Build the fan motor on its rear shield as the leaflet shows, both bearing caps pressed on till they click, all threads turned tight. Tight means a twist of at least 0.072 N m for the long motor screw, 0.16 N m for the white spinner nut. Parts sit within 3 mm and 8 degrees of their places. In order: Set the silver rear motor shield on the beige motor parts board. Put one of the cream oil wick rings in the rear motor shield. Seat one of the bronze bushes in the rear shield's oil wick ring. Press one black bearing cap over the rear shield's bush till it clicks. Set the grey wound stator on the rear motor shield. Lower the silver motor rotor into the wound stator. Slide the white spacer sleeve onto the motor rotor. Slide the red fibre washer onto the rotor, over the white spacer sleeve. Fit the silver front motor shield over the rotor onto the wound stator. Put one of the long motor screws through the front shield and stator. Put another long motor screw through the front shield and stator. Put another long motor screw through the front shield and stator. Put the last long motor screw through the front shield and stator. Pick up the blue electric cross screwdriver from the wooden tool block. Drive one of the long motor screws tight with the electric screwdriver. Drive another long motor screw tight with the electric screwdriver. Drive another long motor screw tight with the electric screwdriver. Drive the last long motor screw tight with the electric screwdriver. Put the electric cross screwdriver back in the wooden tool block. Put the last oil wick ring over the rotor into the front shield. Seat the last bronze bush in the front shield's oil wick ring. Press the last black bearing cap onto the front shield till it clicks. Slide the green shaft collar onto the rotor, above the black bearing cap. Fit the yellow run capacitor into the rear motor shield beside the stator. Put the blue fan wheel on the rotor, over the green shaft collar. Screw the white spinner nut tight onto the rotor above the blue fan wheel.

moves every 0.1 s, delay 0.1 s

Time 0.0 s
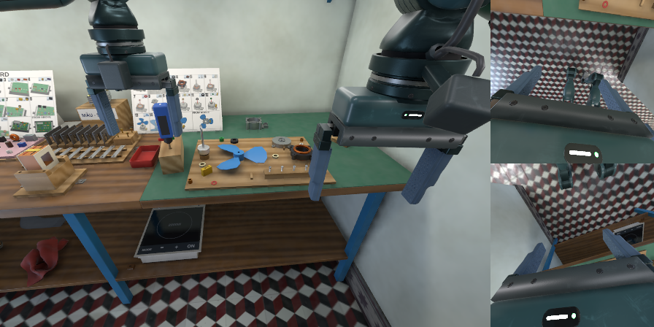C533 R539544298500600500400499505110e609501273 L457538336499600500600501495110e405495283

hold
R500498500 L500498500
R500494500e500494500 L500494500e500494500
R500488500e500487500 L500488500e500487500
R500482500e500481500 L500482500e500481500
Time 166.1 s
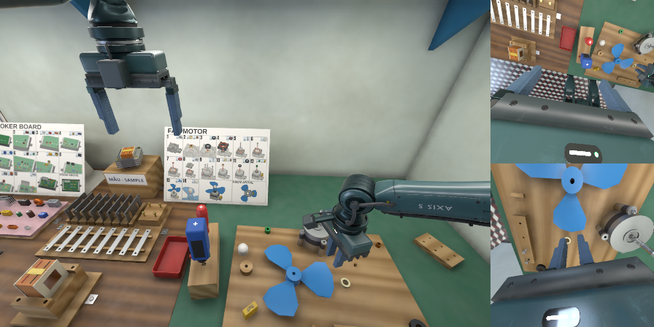C533 R560621319500600500474500597021e618539280 L457538336499600500600500495110e406495283

R525504452499497500500
R524504451499497500500
R524505452499498500500
R521508458499498500500
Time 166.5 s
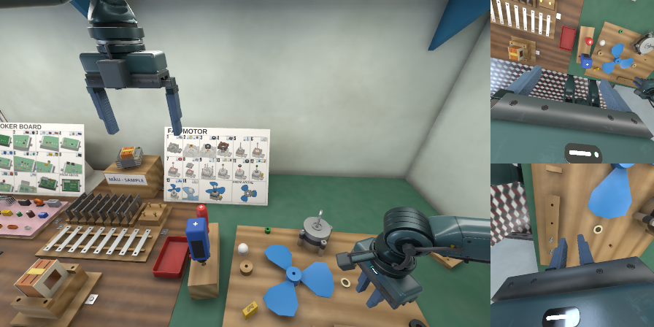C533 R569622301499600501471499596021e627539267 L457538336499600500600500495110e406495283

R513515475
R506518490
R502514498500500499500
R500507500
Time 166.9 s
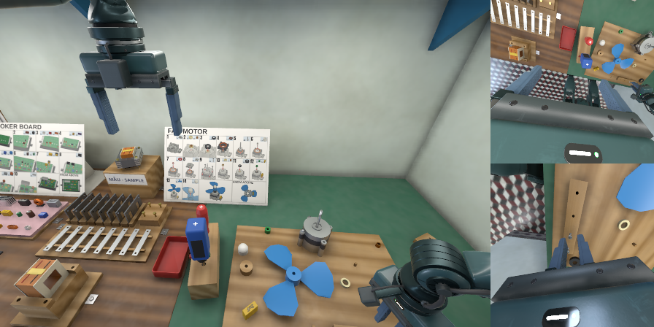C533 R574628291499600500469500595021e632542255 L457538336499600500600501495110e406495283

R500503500
hold
hold
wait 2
R499503498
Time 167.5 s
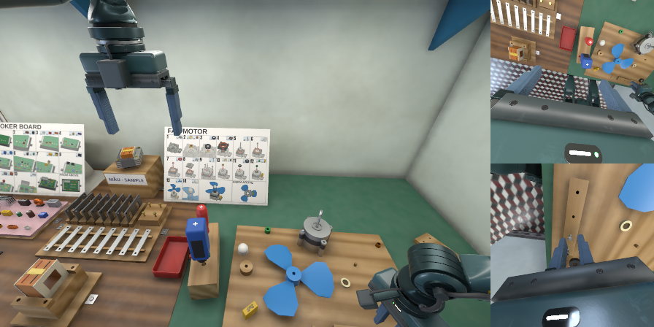C533 R574629292500600500469500595021e632543256 L457538336499600500600501495110e406495283

R498506496
R498509496
R499510498
R500508500
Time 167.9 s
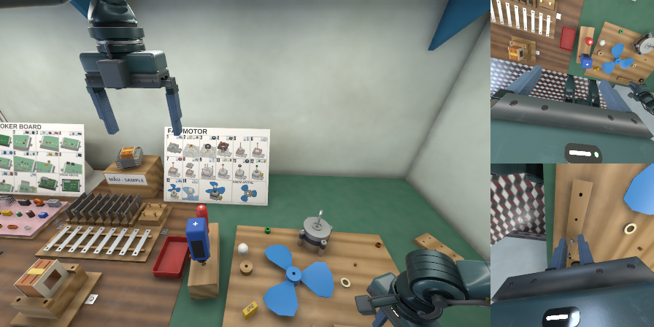C533 R573632290500600500469500595021e632544257 L457538336499600500600501495110e406495283

R500504500
hold
hold
R500500500500500500479
hold
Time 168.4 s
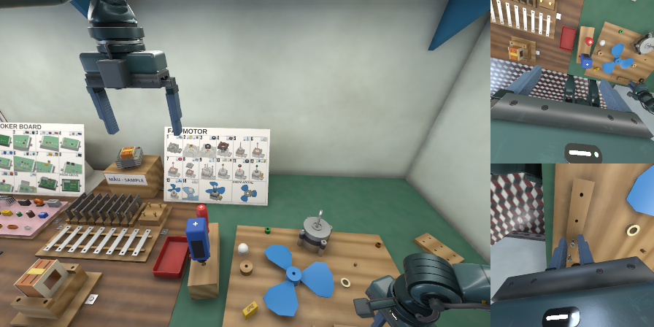C533 R573634290500600500469500595019e631544258 L457538336499600500600501495110e406495283

hold
hold
hold
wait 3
R500490500
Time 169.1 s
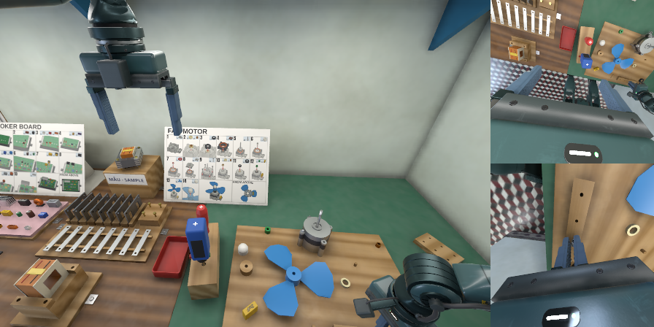C533 R573634290500600500469500595008e631544258 L457538336499600500600501495110e406495283

R500479501500499500500e503490495
R499472505500496500500
R499471512499491500500
R499476527499480500500
